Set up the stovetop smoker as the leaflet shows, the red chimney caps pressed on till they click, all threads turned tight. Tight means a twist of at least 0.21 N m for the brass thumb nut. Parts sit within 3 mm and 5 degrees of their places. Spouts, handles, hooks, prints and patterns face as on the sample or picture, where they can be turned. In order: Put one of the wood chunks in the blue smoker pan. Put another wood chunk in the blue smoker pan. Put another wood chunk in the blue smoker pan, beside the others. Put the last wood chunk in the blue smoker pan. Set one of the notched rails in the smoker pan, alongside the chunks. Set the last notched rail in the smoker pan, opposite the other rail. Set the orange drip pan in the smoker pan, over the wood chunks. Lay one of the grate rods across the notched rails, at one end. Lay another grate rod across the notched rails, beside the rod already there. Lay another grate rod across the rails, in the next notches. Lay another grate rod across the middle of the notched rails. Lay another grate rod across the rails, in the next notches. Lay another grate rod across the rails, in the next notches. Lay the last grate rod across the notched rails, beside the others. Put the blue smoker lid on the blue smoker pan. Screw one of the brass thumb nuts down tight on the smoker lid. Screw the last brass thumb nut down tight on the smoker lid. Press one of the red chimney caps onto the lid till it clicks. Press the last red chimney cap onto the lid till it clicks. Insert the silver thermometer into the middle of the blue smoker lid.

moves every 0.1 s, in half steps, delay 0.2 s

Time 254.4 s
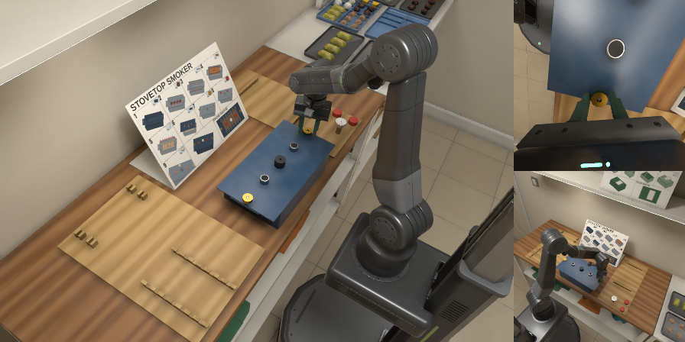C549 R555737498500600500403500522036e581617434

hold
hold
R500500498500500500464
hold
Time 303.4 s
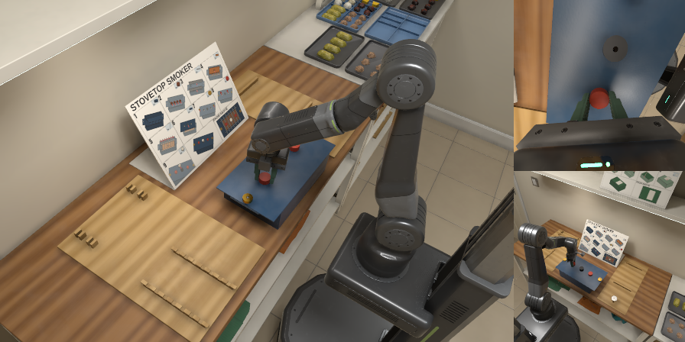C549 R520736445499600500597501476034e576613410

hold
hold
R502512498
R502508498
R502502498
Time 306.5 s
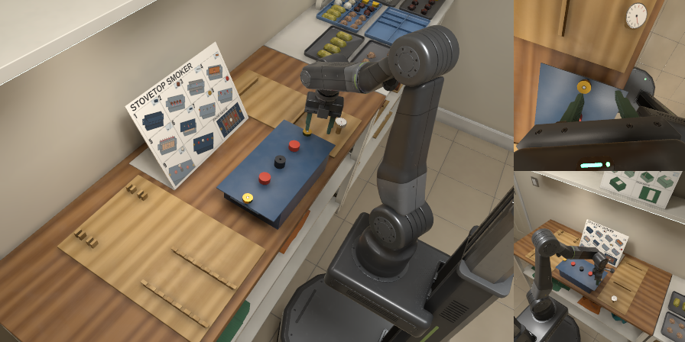C549 R565729496500600499599500483058e588613428

R570508581500496500500
R569512577
R558520562502498498500
R540528543
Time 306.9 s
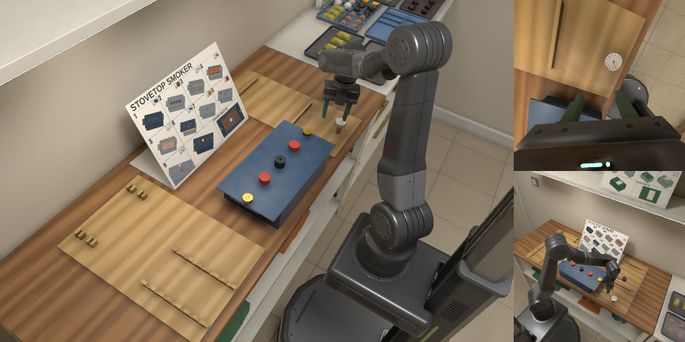C549 R580731514499600499599501486058e591617441

R520530523
R507528506
R500518498
R500506498
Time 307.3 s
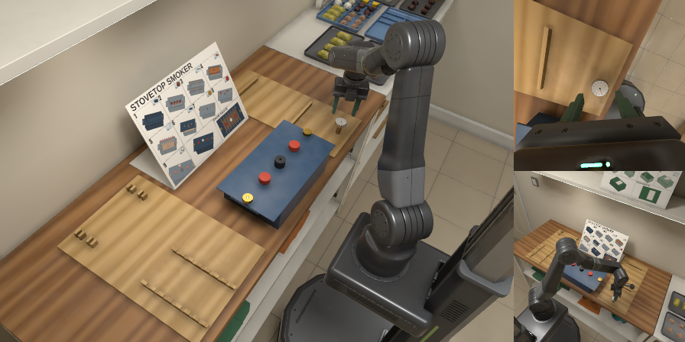C549 R589735525500600500599500487058e592622451

hold
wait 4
R499498496
hold
hold
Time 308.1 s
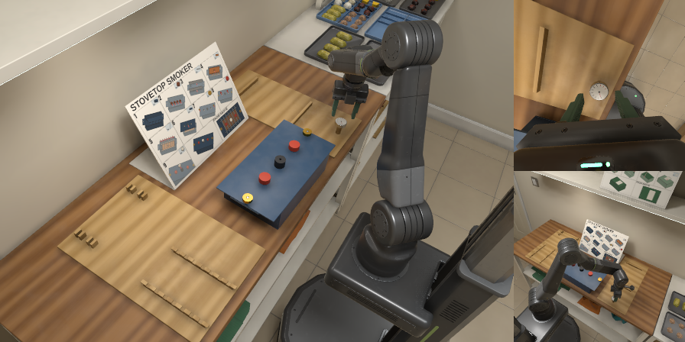C549 R590739525500600500599500487058e592623452

hold
R499514496
R499528496500498500500
R498536498
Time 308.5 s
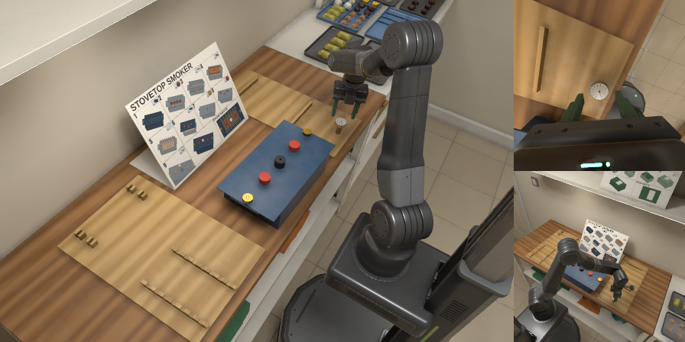C549 R589739525500600500599500487058e592622452

R500534498
R500528498
R500520498
R500510498
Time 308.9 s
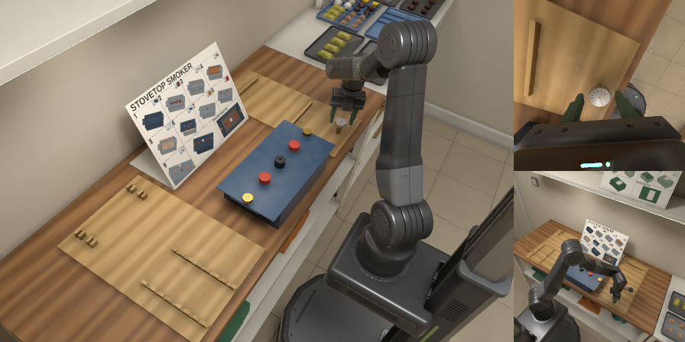C549 R589747524500600500599500488058e591625456

hold
hold
R500498498500500500460
R500498498500500500460
R500498498500500500460
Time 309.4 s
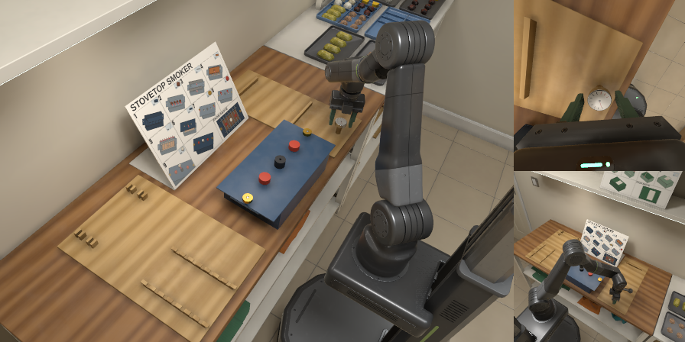C549 R589749524500600500599500488058e590626458

R498498498500500500460
R498498498500500500490
R500498498500500500490
R500498498500500500490
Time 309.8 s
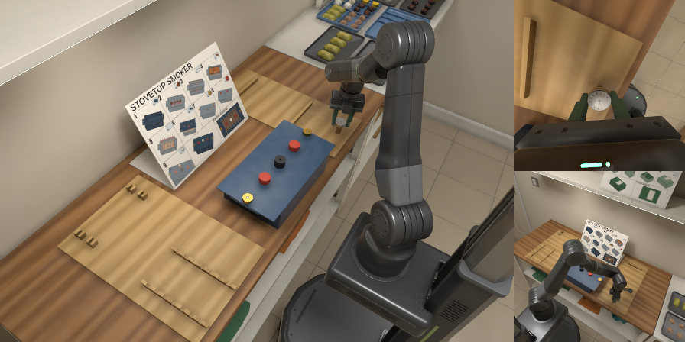C549 R589749525500600500599500488040e590626458

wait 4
R500482498
R500466498
R501454496
R499448496
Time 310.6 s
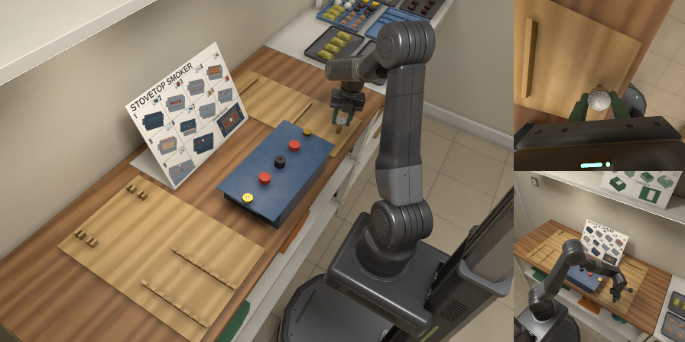C549 R589748525500600499599500488040e590626457

R490444488
R479444475
R459448454
R442456438500502500500
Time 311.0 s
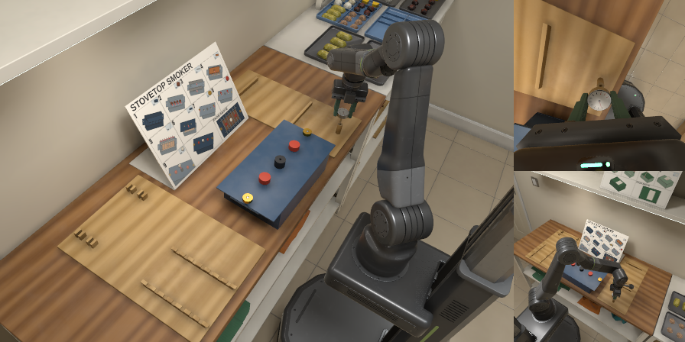C549 R588737524500600500599500488040e592622450

R434464428
R433468424
R431472423
R429472423
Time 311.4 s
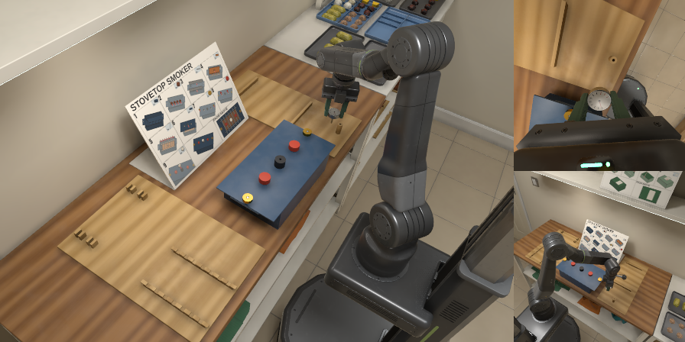C549 R575727510500600500599500487040e590616437

R429472423
R431472423
R431472423
R431472423
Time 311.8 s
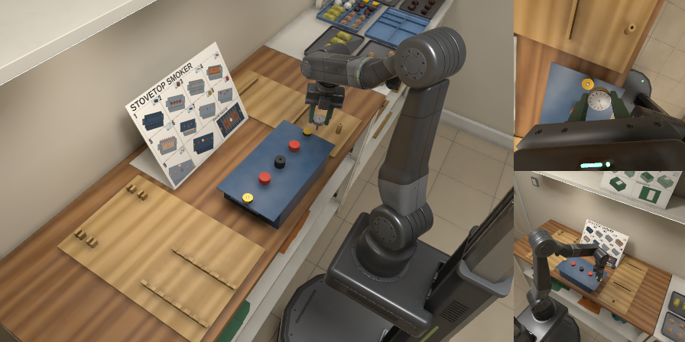C549 R560721494500600500599500487040e590612424

R431474423
R431474423
R432476428498502502500
R435482433
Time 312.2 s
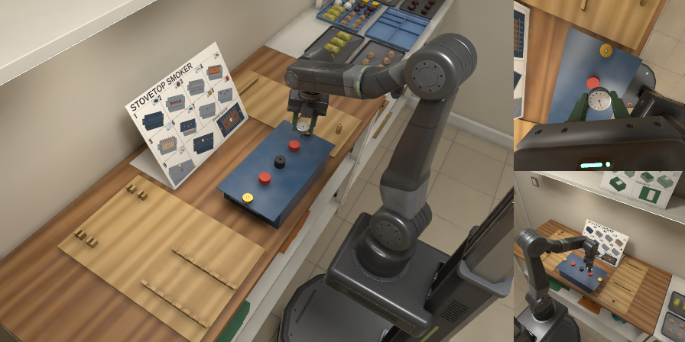C549 R545715477501600500599499487040e592610413

R448496446
R465510462
R481518482
R495520495
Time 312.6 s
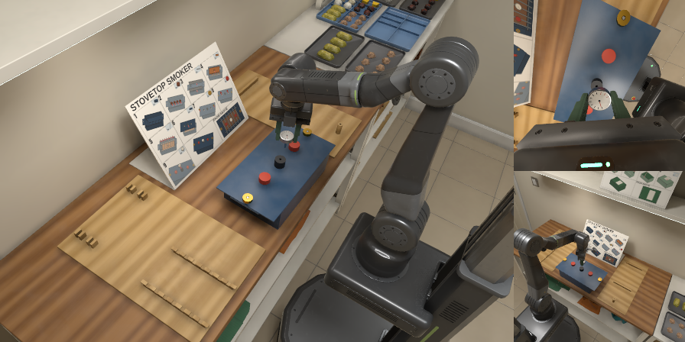C549 R533713464500600499599500486040e592609409

R500512500
hold
hold
hold
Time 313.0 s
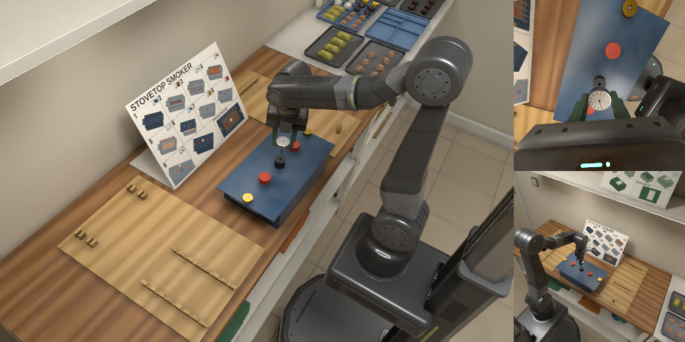C549 R531716463500600499599500486040e590610410

hold
R502500500
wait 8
R502512500502500500500
R502526500
R500530498
R500524498
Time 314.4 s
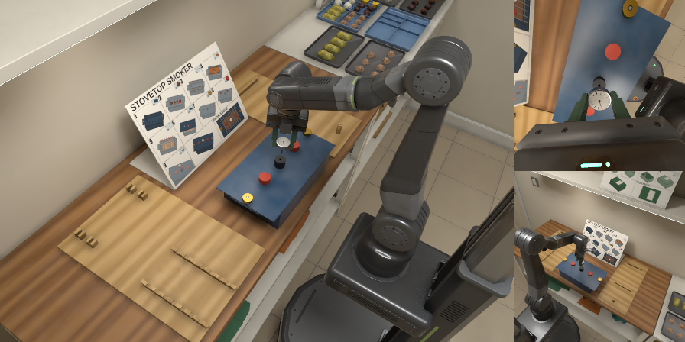C549 R532718463500600500599500486040e589610410

R500520498
R500516500
R500510500
hold
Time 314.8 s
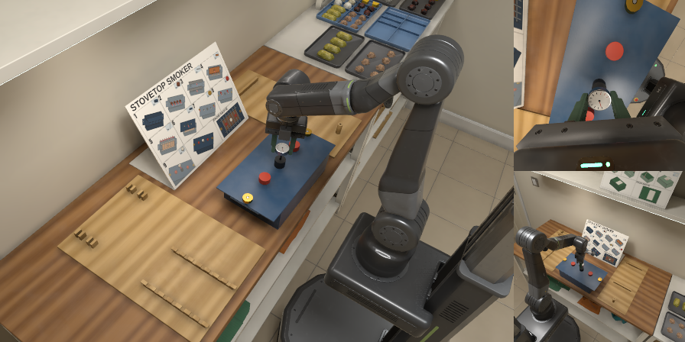C549 R532723463500600500599500486040e587611411

hold
hold
R502510498
R502522498
R500528500
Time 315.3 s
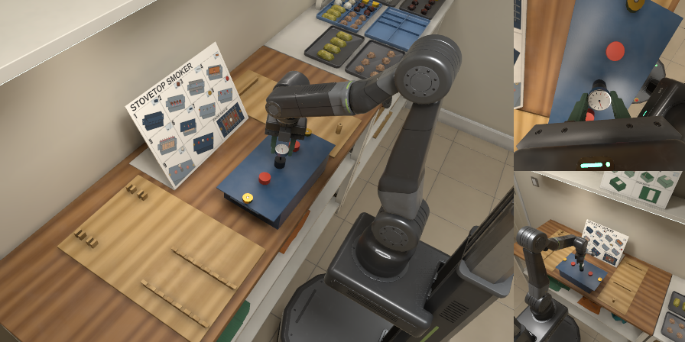C549 R532724463500600500599500486040e586611412

R500528500
R500524500
R500518498
hold
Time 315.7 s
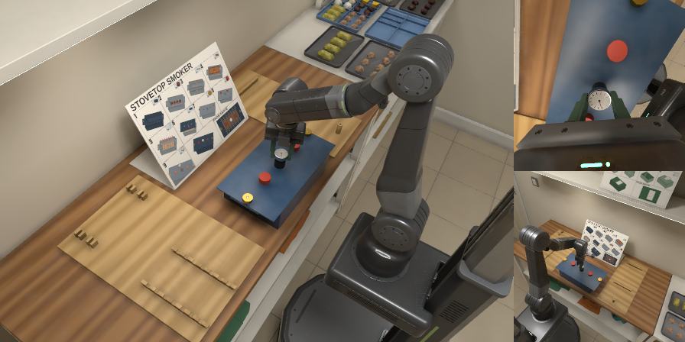C549 R532730463500600500599500486040e583612414

R502502498
hold
hold
R502500500500500500514
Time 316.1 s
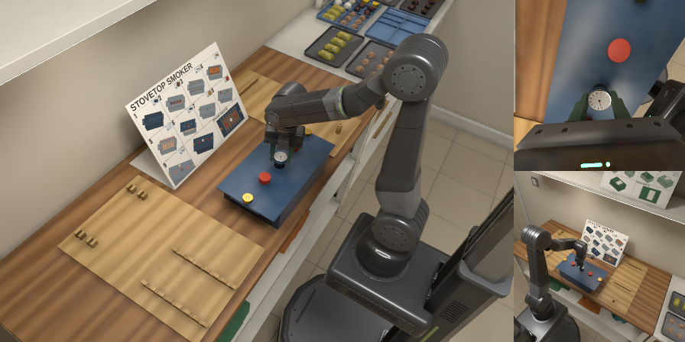C549 R532732463500600500599500486040e581612415

hold
hold
hold
hold
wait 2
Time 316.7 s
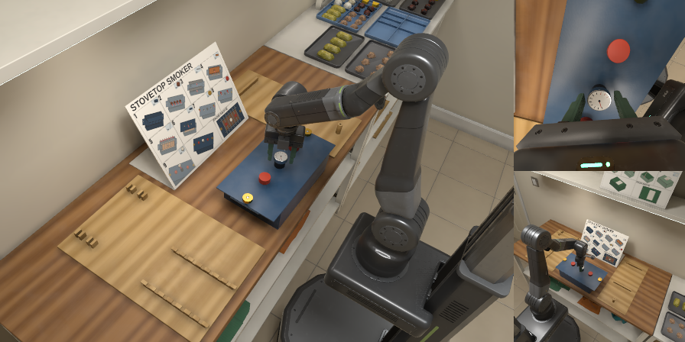C549 R532733463500600500599500486054e581612415

hold
R500484498
R500466498
R508448493
R517440487
R533440472
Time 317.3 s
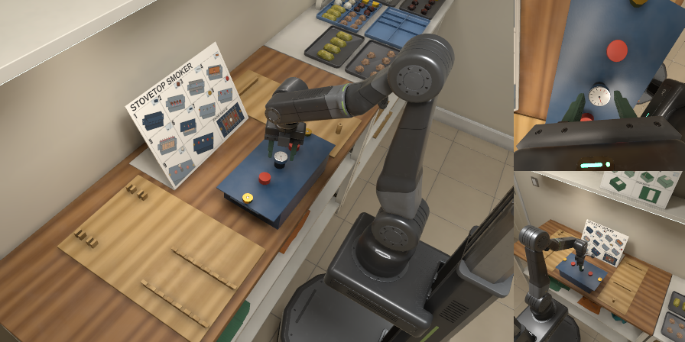C549 R532728463500600500599500486054e583611414

R550446458
R563452446
R568458443
R565462445
